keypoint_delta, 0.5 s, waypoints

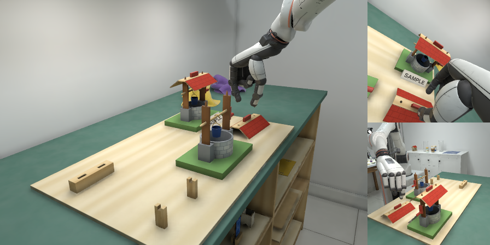R 191 245 884, 3 100 8, -65 -5 76, 22, tips 21 36 177, 22 96 179, 9 62 105, -14 58 94, -30 56 85. Base. Camera 361, -1 34 94, 100 2 0

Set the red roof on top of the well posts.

R518522515483500494483500481t500499500i500500500m500500500l500500499 B500500500
